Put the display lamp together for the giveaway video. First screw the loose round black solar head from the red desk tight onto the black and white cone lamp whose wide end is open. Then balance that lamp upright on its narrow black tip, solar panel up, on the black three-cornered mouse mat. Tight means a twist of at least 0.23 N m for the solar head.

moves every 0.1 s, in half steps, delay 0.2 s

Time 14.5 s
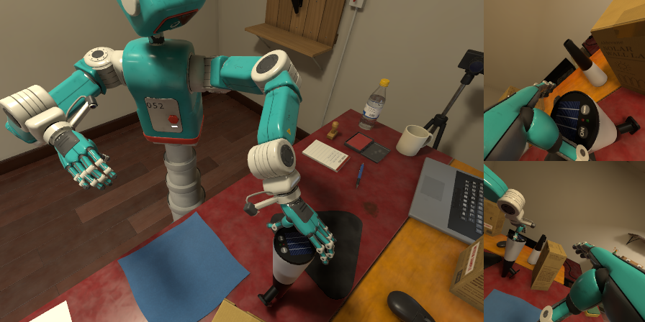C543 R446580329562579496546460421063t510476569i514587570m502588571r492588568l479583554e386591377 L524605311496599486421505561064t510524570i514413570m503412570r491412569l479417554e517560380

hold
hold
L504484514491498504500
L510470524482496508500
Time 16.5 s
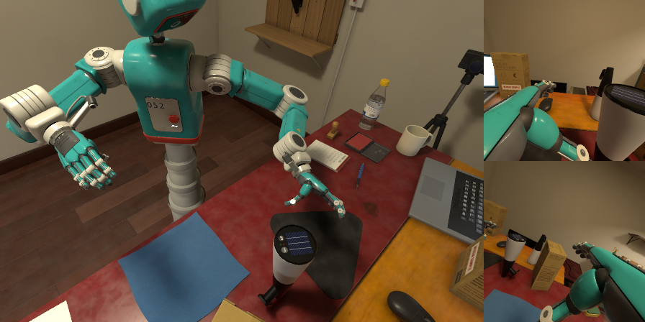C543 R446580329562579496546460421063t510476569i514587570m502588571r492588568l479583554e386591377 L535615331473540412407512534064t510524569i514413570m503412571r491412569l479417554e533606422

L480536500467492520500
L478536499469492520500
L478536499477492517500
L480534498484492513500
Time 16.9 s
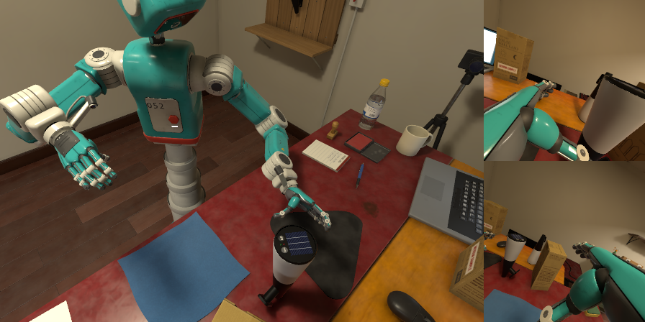C543 R446580329562579496546460421063t510476569i514587570m502588571r492588568l479583554e386591377 L532622330474517405404505528064t510524569i514413570m503412571r491412569l479417554e518624421

L487522499491496508500
hold
hold
hold
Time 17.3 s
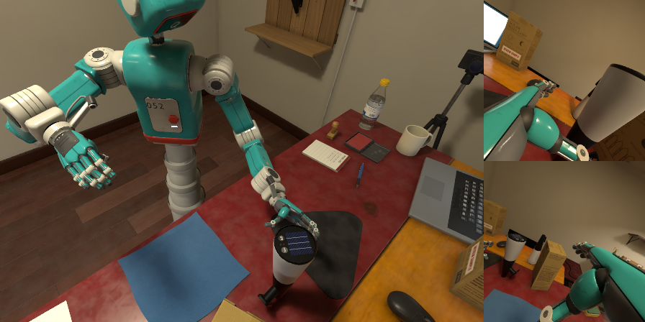C543 R446580329562579496546460421063t510476569i514587570m502588571r492588568l479583554e386591376 L528628329477505403403500523064t510524569i514413570m503412571r491412569l479417554e507630420

hold
hold
L498498501
hold
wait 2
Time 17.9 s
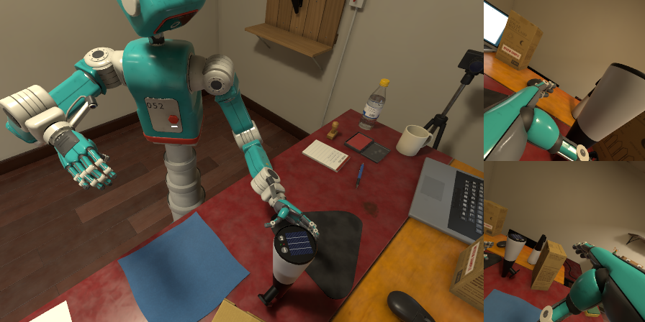C543 R446580329562579496546460421063t510476569i514587570m502588571r492588568l479583554e386591376 L529627329477505403403500523064t510524569i514413570m503412571r491412569l479417554e507630419

L494494481t500495505i500511508m500512508r500512508l502509509
L489494459t500490508i500510507m500510507r500510507l502507508
L485496444t500494506i500501501m500501500r500505503l502504504
L482498438t500501499i500502501m500503501r500504502l501503503
L484498448t500499501i500503502m500504502
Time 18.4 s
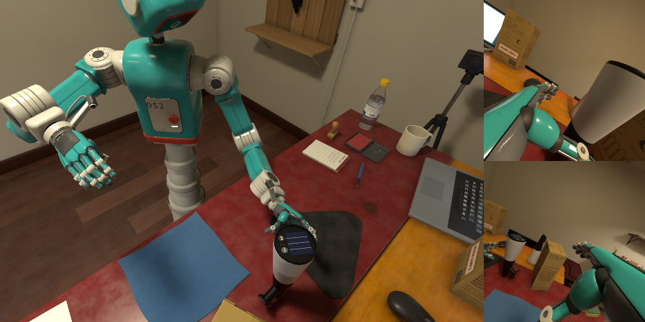C543 R446580329562579496546460421063t510476569i514587570m502588571r492588568l479583554e386591376 L527627323477505403403500523064t510518575i514421576m503421577r491421575l481423561e506630412

L490496465t500501499m500505503
L492496477t500499501i500503502m500502502e494490470
L494498485t500498501
L497498493t500496502
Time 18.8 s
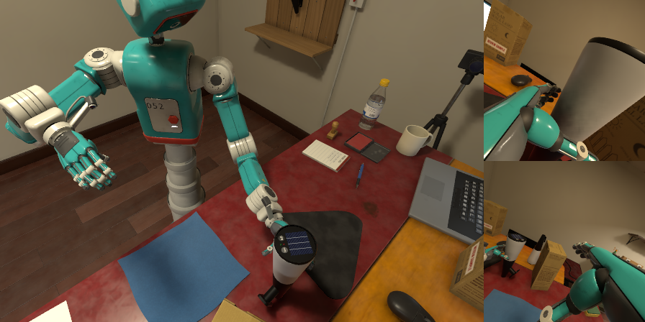C543 R446580329562579496546460421063t510476569i514587570m502588571r492588568l479583554e386591377 L524627312477505403403500523064t510518576i514424578m503423579r491423576l482426563e503628402

L498498501i500502501m500502501
Lt500501500i500500501m500501500
Lt500499501i500499500
Lt500496502i500504502m500505502r500504503l500506504
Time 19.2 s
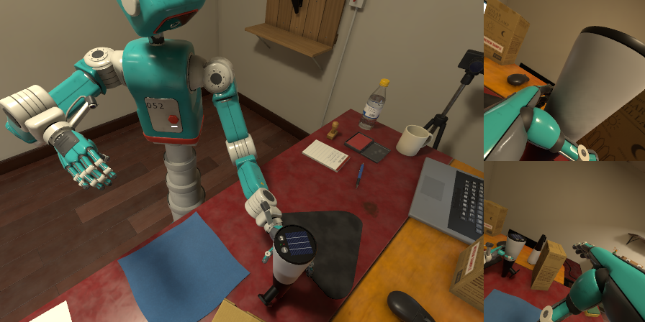C543 R446580329562579496546460421063t510476569i514587570m502588571r492588568l479583554e386591377 L524627311477505403403500523064t510515578i514424579m503425579r491424576l482426564e502628401

Lt500495503i500508504m500504503l500508506
Lt500496502i500506503m500504503r500505503
Lt500495502i500505502m500504501r500506502
Lt500493502i500505501m500506501r500506501l500504502
Li500504500m500505500r500505500l500505502
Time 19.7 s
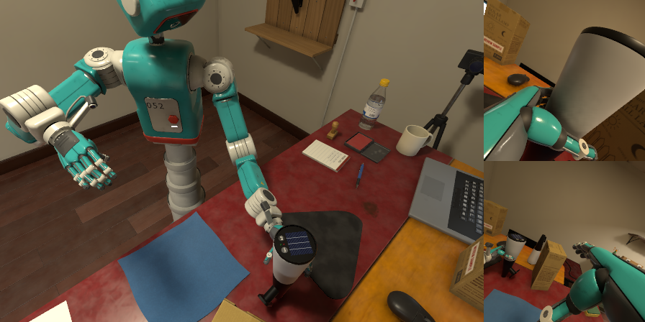C543 R446580329562579496546460421063t510476569i514587570m502588571r492588568l479583554e386591377 L524627311477505403403500523064t510510580i514432582m503430582r491429580l482434569e502628401

Lt500501500i500497499m500505500r500505500
Lm500505500r500505500l500505501
Lm500505500r500505500l500504500
Lm500505500r500505500l500501500
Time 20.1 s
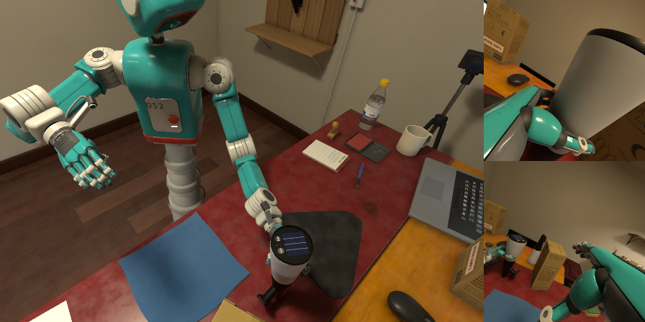C543 R446580329562579496546460421063t510476569i514587570m502588571r492588568l479583554e386591377 L524627311477505403403500523064t509509581i514433583m503436583r492436580l482442572e502628401

Lm500505500r500505500l499498499
Lm500505500r500505500
Lm500505500r500505500
Lt501493502i500501500m500501500r500499500l500497499
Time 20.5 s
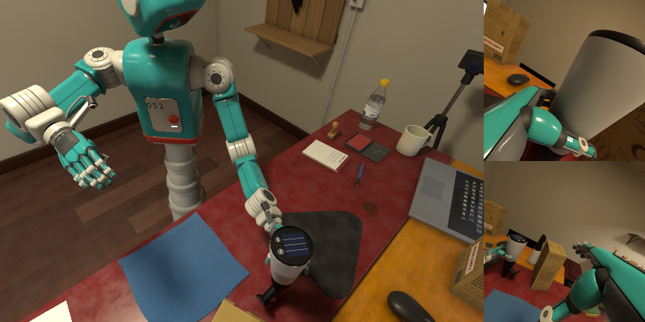C543 R446580329562579496546460421063t510476569i514587570m502588571r492588568l479583554e386591377 L524627311477505403403500523064t509510580i514432583m503441583r492442580l482443573e502628401

Lt501487503i500504501m500501500r500498500
hold
Lt500490502i500503500m500506499r500503500l499499500
Li500503501m500508499r500501500
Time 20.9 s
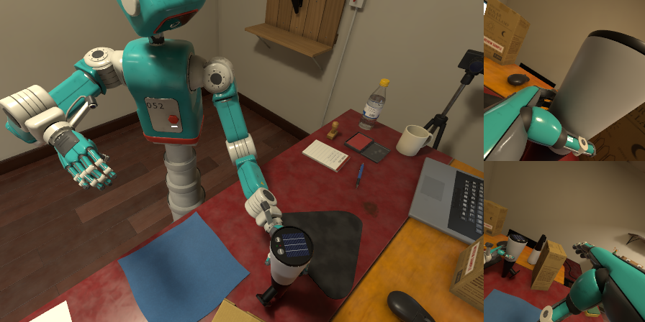C543 R446580329562579496546460421063t510476569i514587570m502588571r492588568l479583554e386591377 L524627311477505403403500523058t510506582i514435583m503441583r491441580l482442572e502628401

hold
Lt499491502r500501500
hold
L497494503t500489502i500503500
L483476505499500498500t500482503i500507501m500509499r500502500
L465456509500502496500t501481503
L437456516502508484500m500511498r501503500
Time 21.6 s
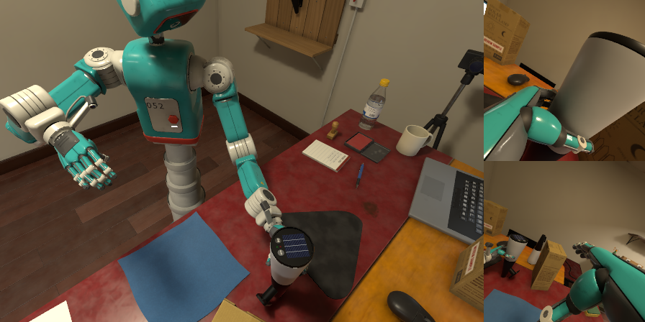C543 R446580329562579496546460420063t510476569i514587570m502588571r492588568l479583554e386591377 L523625311477505403403500523056t509505582i514438584m502441583r491441580l482441572e502628402

L414466522503514472500
L402480525503516466500e490510517
R499502503 L397490524504516463500t499482502m501512498
R505514496 L397494524504518463500
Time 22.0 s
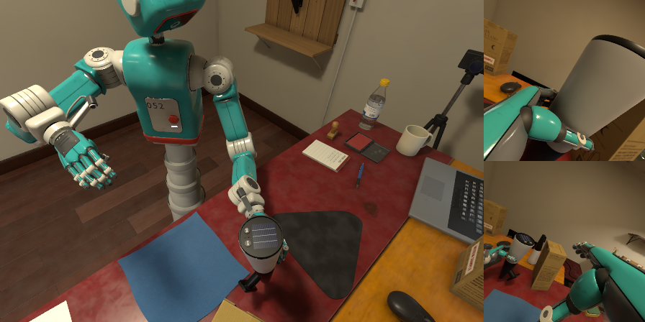C543 R446580329562579496546460421063t510476569i514587570m502588571r492588568l479583554e386591377 L504618315470513406407519533057t510505582i514437584m502440583r492441580l482441572e502630406

R509528492501500502500 L397494524503518466500
R516542487 L397496524503518466500e479506502
R519552483503502501500 L399496524503518466500e483502496
R519548488 L415494521503514471500e483502492
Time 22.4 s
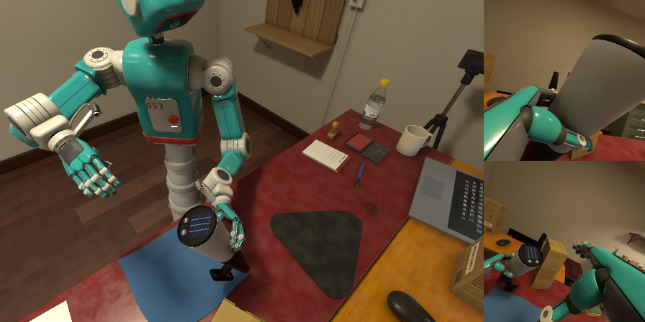C543 R449587326561579496546461420063t510476569i514587570m502588571r492588568l479583554e388593376 L481618320463525410420541544055t509504582i514438584m502441583r492441580l482441572e497632408

R517538493501502502500 L434496518501512478500
R510520498 L463498509502508488500
L487498506
hold
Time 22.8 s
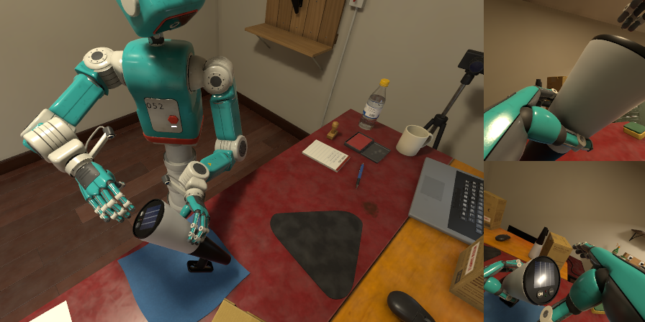C543 R452594324560580496545462419063t510476569i514587570m502588571r492588568l479583554e391597376 L470618323461531413430550550055t509504582i514438584m502441583r492441580l482441572e494632408

L501498502500500500500
L501498502
hold
Lt499484502r500504500
L501500502
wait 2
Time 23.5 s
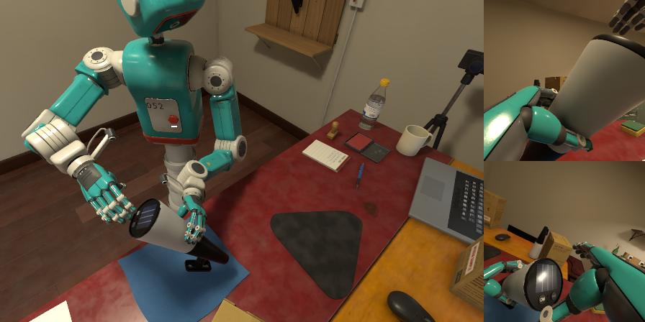C543 R452594324560580496545462419063t510476569i514587570m502588571r492588568l479583554e391597376 L470618323461531414430550550056t509505582i514438584m502441583r491441580l482441572e494632408

hold
R504508498503498497500t500504504i500495504m500495504r500495504l501497504
R508518494507496495500i500498502m500498501
R512524493508496494500t500501502i500496503m500496503
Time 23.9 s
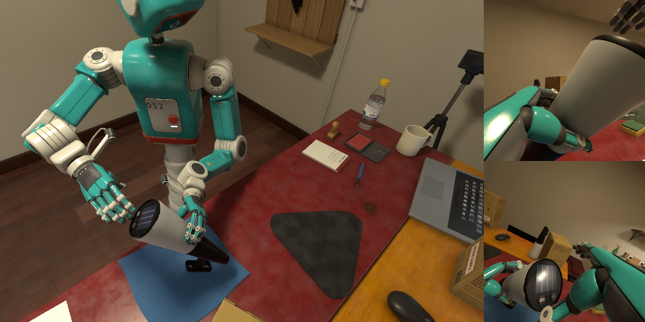C543 R452594324561579497545462419063t510476570i514586571m502587572r492587569l480583555e391597376 L470618323461531414430550550056t509505582i514438584m502441583r491441580l482441572e494632408

R511524495507496495500t500501501i500499500m500499500
R513522499503496497500t500505503i500497502m500497501
R514520503t500501501i500501500m500499500
R513516505t500503501i500498501m500498501
